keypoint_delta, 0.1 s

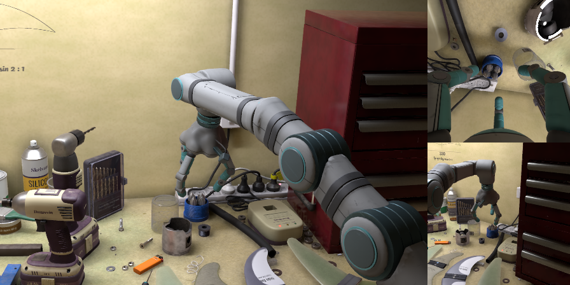R -22 603 1356, -15 97 17, -99 -15 0, 96, tips 0 -58 179, 50 29 179, -50 29 179. Camera 1618, 1 34 94, 100 -4 0

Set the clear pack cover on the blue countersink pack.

R492497491496494537494503473t500498500i502501500m498501500
